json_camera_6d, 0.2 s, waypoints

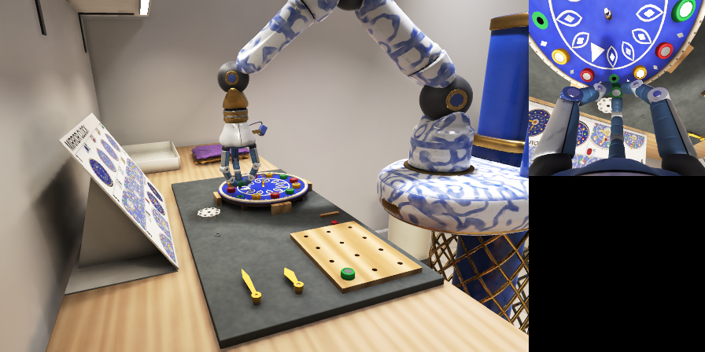R -62 10 887, 4 96 28, 28 26 -92, 15, tips 0 -16 146, 13 7 146, -13 8 146. Base. Camera 1176, -4 -95 -29
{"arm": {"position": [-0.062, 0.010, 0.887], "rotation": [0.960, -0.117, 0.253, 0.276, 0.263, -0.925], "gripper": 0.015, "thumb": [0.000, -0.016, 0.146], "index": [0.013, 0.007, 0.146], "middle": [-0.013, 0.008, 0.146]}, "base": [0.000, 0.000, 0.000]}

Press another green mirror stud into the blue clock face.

{"arm": {"position": [-0.063, 0.012, 0.889], "rotation": [0.962, -0.113, 0.248, 0.270, 0.271, -0.924], "gripper": 0.000, "thumb": [0.000, 0.002, 0.136], "index": [-0.009, -0.006, 0.131], "middle": [0.008, -0.004, 0.132]}, "base": [0.000, 0.000, 0.000]}
